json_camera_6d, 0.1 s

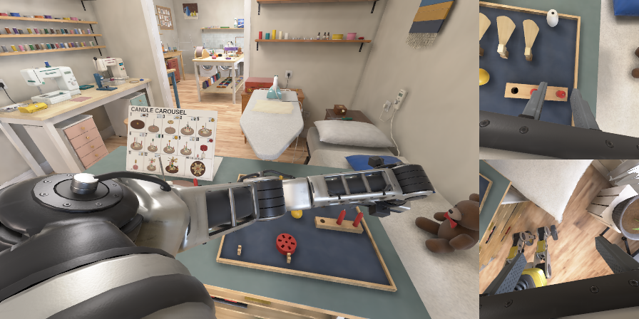R 405 162 -91, 0 83 56, 64 43 -64, 110. L 363 139 558, 14 45 88, 96 16 -23, 38. Base. Head 50 34. Camera 538, 0 -83 -56
{"right": {"position": [0.405, 0.162, -0.091], "rotation": [0.765, -0.360, 0.534, 0.644, 0.426, -0.635], "gripper": 0.110}, "left": {"position": [0.363, 0.139, 0.558], "rotation": [0.248, -0.879, 0.408, 0.959, 0.164, -0.230], "gripper": 0.038}, "base": [0.000, 0.000, 0.000], "head": [0.871, 0.593]}

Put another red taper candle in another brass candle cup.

{"right": {"position": [0.405, 0.162, -0.091], "rotation": [0.765, -0.360, 0.534, 0.644, 0.427, -0.635], "gripper": 0.110}, "left": {"position": [0.371, 0.143, 0.558], "rotation": [0.246, -0.879, 0.408, 0.959, 0.158, -0.237], "gripper": 0.038}, "base": [0.000, 0.000, 0.000], "head": [0.870, 0.593]}
